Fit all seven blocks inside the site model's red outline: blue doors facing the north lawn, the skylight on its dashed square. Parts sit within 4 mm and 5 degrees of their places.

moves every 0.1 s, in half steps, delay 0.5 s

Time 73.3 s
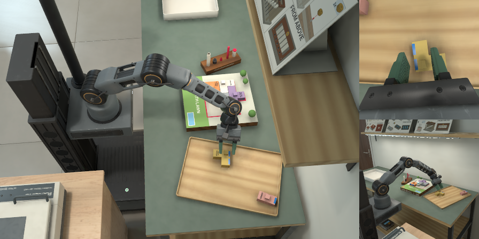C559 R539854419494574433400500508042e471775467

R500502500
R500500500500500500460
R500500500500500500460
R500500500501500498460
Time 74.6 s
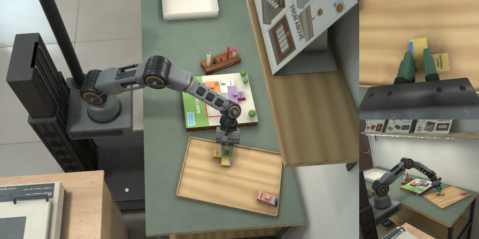C559 R539859418495574433400501508018e472778467

R500458500500494500500
R502454501500486500500
R504460501500476500500
R503468503498468499500
R502472507496464499500
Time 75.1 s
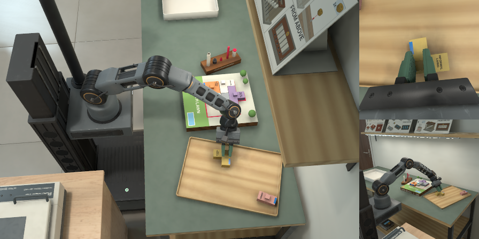C559 R539857418495574433400501508017e471776467

R503472511499462498500
R505474514499462498500
R502476515498462499500
R501478519498462499500
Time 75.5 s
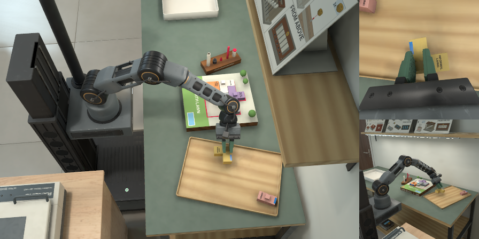C559 R540850419502574433400501498017e467771467

R501478521498462499500
R498482522498464499500
R498484524498464499500
R499486527499462498500
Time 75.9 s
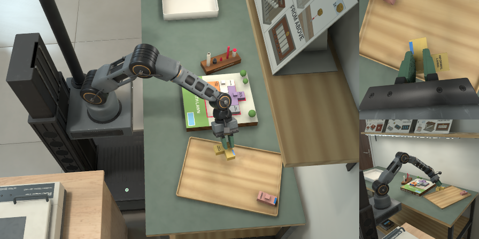C559 R541844421521573435404501471017e461762468

R499486527499462498500
R499490527500462500500
R499490529500462500500
R496490530499462498500
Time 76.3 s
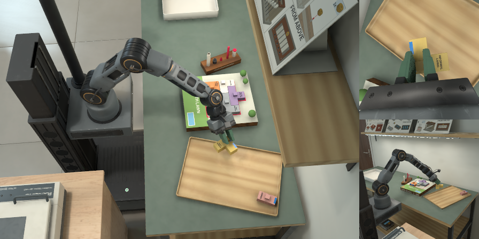C559 R541839425539572442416501445017e454756469

R496492532498462499500
R496494532500462500500
R498496531500462500500
R496496530500462500500
